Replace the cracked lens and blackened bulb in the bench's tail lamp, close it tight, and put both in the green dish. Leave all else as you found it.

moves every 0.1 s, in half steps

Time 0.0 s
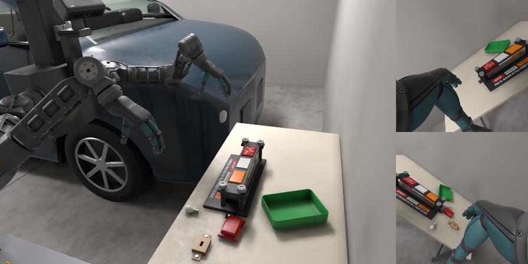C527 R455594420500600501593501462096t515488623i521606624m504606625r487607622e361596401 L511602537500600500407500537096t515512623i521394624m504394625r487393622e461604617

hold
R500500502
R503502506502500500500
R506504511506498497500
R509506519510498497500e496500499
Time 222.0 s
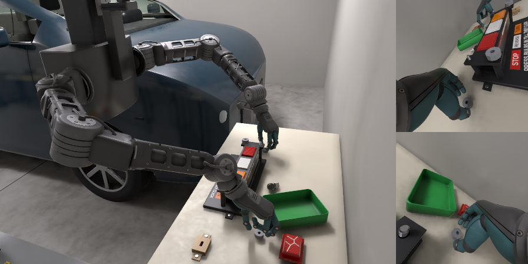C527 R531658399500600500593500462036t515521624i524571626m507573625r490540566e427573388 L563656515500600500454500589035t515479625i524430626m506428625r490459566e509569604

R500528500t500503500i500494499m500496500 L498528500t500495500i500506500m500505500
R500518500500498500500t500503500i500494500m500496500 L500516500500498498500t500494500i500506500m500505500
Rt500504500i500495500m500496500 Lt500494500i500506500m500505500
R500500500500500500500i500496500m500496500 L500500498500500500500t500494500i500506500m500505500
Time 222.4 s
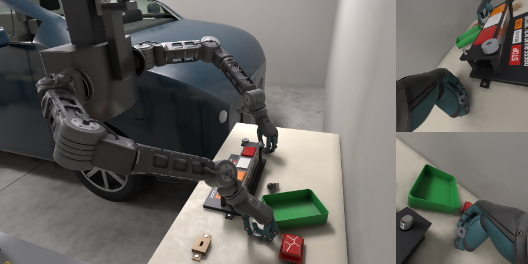C527 R531662399500600500593500463026t515524624i524563626m507568625r490540566e428575389 L562660515500600500453500588022t515473625i524436626m506435625r490459566e509570603

R500500500500502500500t500504500i500495500m500496500 L500500500500502500500t500500499i500501499m500505500
Rt500501500i500499500m500496500 Lt501495499i499504499m500501500
Rt500499500m500496500 Lt501489497i499506498m500502498r500500499
Rm500496500 Lt502483496i499508498m500504498r500500497
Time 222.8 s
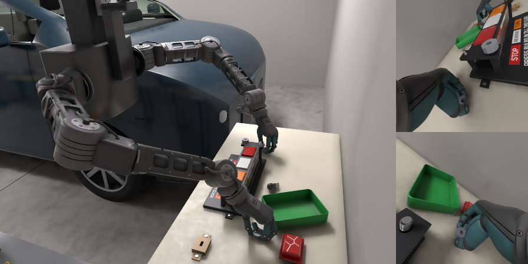C527 R531662399500600500593500462022t515525624i524562626m507563625r490540566e428575389 L563660515500600500454500589020t515472625i524438626m506437625r490459566e509570603

Rm500496500 Lm500505498
Rt500502500i500499500m499500500 Li498508497r500500497
Rt500507499i499497499m500499499r500500499 Li498509497m500506497r500500497
Rt500509498i499496499r500500497
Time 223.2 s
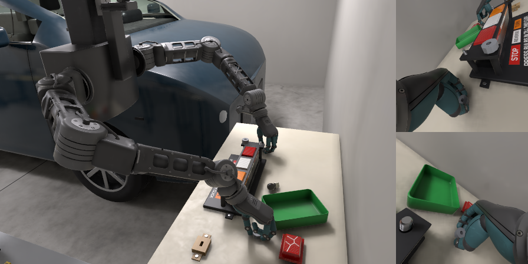C527 R531662399500600500593500462021t515525624i524561626m506561625r490540566e428575389 L562660515500600500454500589019t515471625i524438626m506437625r490459562e509570603

R500498500m500498499 L500498500r500500497
R500492500t501509499i499495499m500496499r500500497 L500492500t502485495e502490498
R500472500t501509498i499494498m500495498r500500497 L500472498r500499497
R499452504500496500500t501510498 L499454496500496500500t502484495
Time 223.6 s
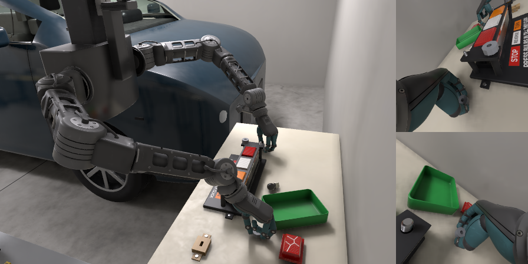C527 R531659399500600500593500462020t515526624i524561626m507561625r490540562e428573388 L562657515500600500454500589019t515471624i524438626m506437625r490459559e509568604

R497446508500474500500i499494498r500500497e484466488 L499448494500482500500
R494452515500450500500t501511497 L494454489500466502500r500499498
R492460515498438502500t501512497i499494498m499495498r500501497 L492460485500454502500e497492507
R492464517498436502500t501514497i499493498m499494498 L492460483500448500500e497510508
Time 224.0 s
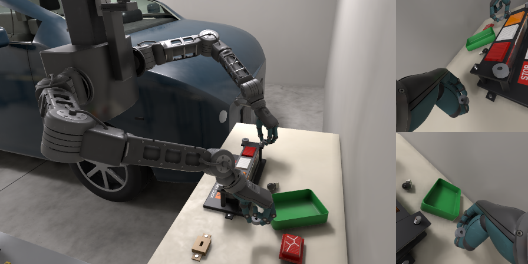C527 R530649402499600500600501490019t515526624i524561625m507561625r490541559e424568386 L561647512499600500437500577019t515471624i524438626m507437625r490458556e509563605

R495464519500434500500r500501498 L492458485500440498500
R495464521500434500500i499492498r500501498e485526494 L491452481500434498500e503496493
R493464521500430500500t501514496e493538497 L488450473500426500500e516484455
R489464524500424502500 L486452470500414500500e522476428
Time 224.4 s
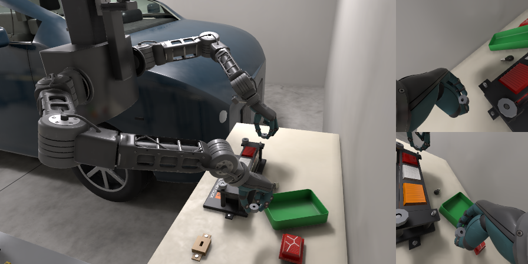C527 R529642406500600500593500537019t515527624i524561626m506561625r490542556e421571385 L559638509500600500409500540019t515471624i524438626m507437625r490458556e510563602

R490462528500414502500 L485456464502406500500
R490464532498406500500 L485468466500402500500
R491474534498400500500 L486484470500402500500e517500391
R489482534500398500500 L484492472502400500500e509496380
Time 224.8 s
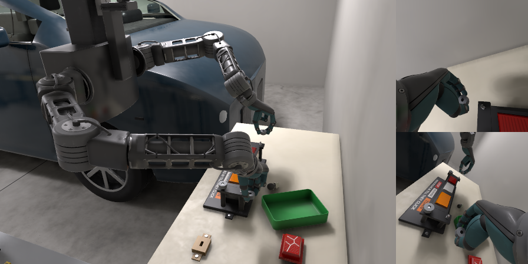C527 R527634412500600499551501586018t515527624i524561626m506561625r490542556e429575390 L556631502500600499404500473019t515471624i524438626m507437625r490458556e514561583

R490490532500396502500 L484496472502402502500e501500383
R490496532498396502500 L486500474502406502500e495516394
R491498534498396500500e589492582 L489502479500418500500e492522412
R490502530498396500500e582490591 L492502483500438500500e490520433
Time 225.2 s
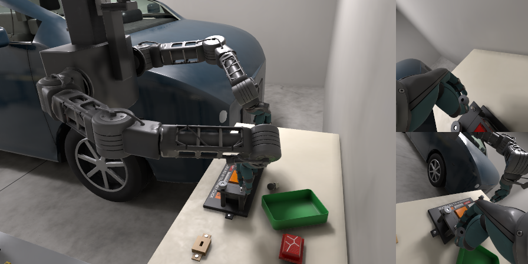C527 R525633419500600501480499598018t515527624i524561626m506561625r490542556e446576404 L554631496500600500440500420019t515471624i524438626m507437625r490458556e514563561

R491502523498406500500e573490589 L492506489502460500500e489504453
R493502521496422503500 L495514491502482500500e492498473
R494506515496446503500 L497516492e496498484
R494514513498474500500 Le499500492
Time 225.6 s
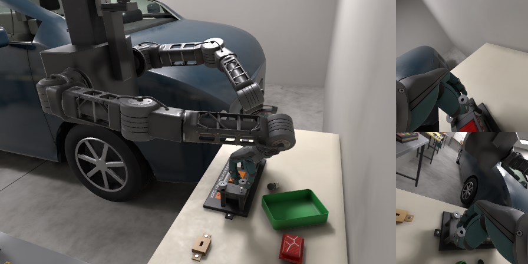C527 R523633423500600501431499572018t515527624i524561626m506561625r490542556e457574419 L553633494500600501456501410019t515471624i524438626m507437625r490458556e512564554

R495518507 L500504500
R498512502498500500500 L500502500498500500500
L500500500
hold
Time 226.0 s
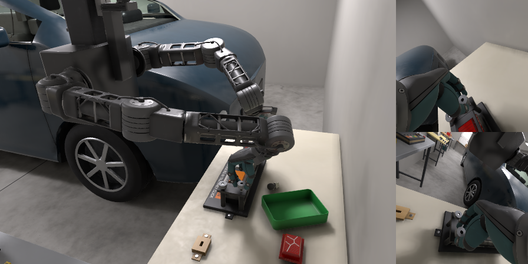C527 R523636424500600500429500570018t515527624i524561626m506561625r490542556e457575419 L553634494500600500456500410019t515471624i524438626m507437625r490458556e512564554

hold
hold
R498504500 L500506500
R496510501 L500510500
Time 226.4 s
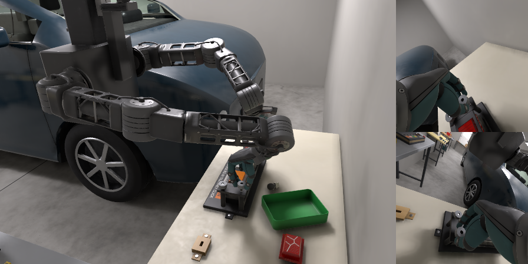C527 R523636424500600500429500570018t515527624i524561626m506561625r490542556e457575418 L553634494500600500456500410019t515471624i524438626m507437625r490458556e512564554

R494510501 L500510500
L498506500t501485496i498510497r500499500
R498502498
R497502496 L500502498
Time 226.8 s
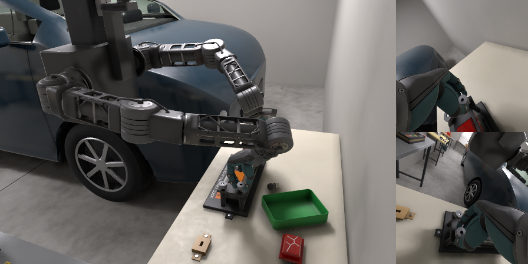C527 R522637424500600500429500570018t514527624i524560626m506561625r490542556e456576417 L552635494500600500456500410019t515471624i524438626m506437625r490457556e513565554

R499502496
R502502498t503514497i498492497r500501500 L502502498
R504502499 L502502500
R502502502 L502502502
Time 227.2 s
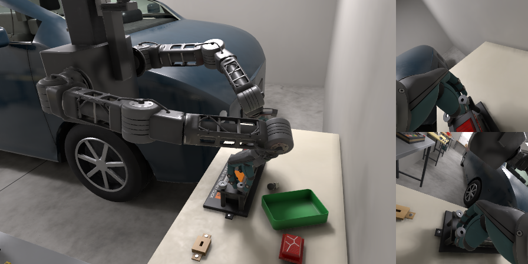C527 R522638424500600500429500570018t515527624i524560626m506561625r490543556e457576418 L553636494500600500456500410019t514471624i524438626m506437624r490457556e512565553

R500500502 L501502504
R498500502 L499502504
R498502500 L498504502
R498504498 L498506498
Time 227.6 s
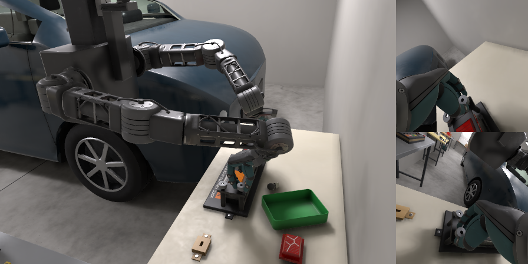C527 R522638424500600500429500570018t515527624i524560625m506561625r490543556e457576418 L553636494500600500456500410019t514471624i524439626m507437624r490457556e513565554

R498504498
hold
hold
R500508498 L498506500
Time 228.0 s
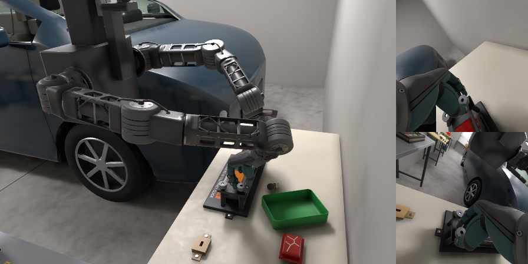C527 R522638424500600500429500570018t515527624i524560625m506561625r490543556e457576418 L553636494500600500456500410019t514471624i524438626m507437624r490457556e512566554

R500512498500508500500 L498510500500508500500
R500510498500542500500 L500508500500544500500e506482527
R499506496500580498500 L500504500500584500500e511468561
R499506496500600498500 L498502502500606500500
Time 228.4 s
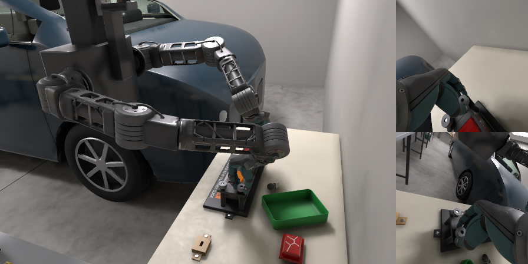C527 R522639425500600500450500587018t514528624i524561625m506561625r490543556e452577410 L553638494500600500431500427019t515471624i524439626m506437624r490457556e514563559

R501504496502604500500 L498502502500612500500e507468594
R501504494502606500500 L498500502500612502500
R501504494502604498500t502511497i498490497m500492497e411490426 L498500502500612502500
R501504494502600498500 L498502500500610500500e493492592
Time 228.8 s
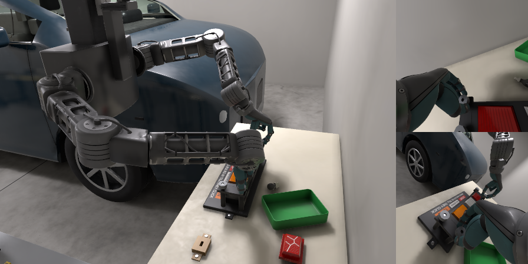C527 R523639425500600500521500598018t516528624i524562626m506562625r490543556e434577393 L553638494500600500400500498018t516471624i524438626m506437624r490457556e514558578

R501502492502594498500 L498502500500608500500
R501502492502586498500 L498500502500602502500e489498566
R499502494500578498500t499511497 L500502502498592502500
R499502494500570498500 L500502500498580502500
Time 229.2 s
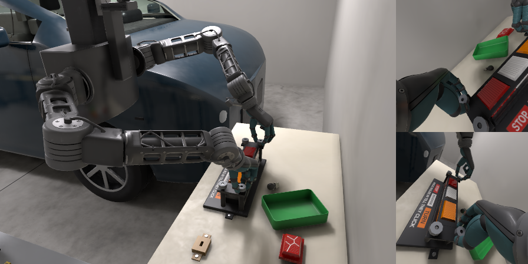C527 R523639425500600500574500568018t517528624i524562626m506561625r490543556e422572385 L552638494500600501424499565018t516470624i524437626m506436625r490457556e512557592

R499500494502562500500 L500502500498570500500e496502517
R499500494502558500500 L500500500498562500500
R499500494500556500500 L500500500500558500500e501534510
R497500494500558500500 L500500498500560502500
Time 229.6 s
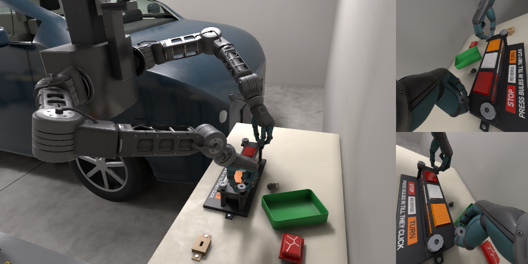C527 R523639425500600500595500532018t516528624i524562626m506561625r490543556e420566384 L553638494501600500462500592018t515470624i524437626m506436625r490457556e512560595

R497500496500564500500 L500500500500566502500
R497500496500572500500e515488508 L500500498498572500500
R497500496500578500500 L500500498498576500500
R497500496500586500500 L500498498500582500500
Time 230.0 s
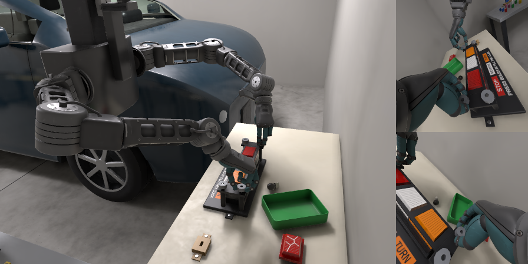C527 R523639425500600501599500483018t516528624i524562626m506561625r490543556e422564386 L553638494500600500510500600018t515470624i524438626m506436624r490457556e513571592

R498500498500596500500t498512497m500493497 L500498498500590500500
R498500498500604500500e566504539 L500498498500596500500e509520406
R498500498500606500500 L500498498500600500500
R498500498500608500500e577510556 L500498498500598498500
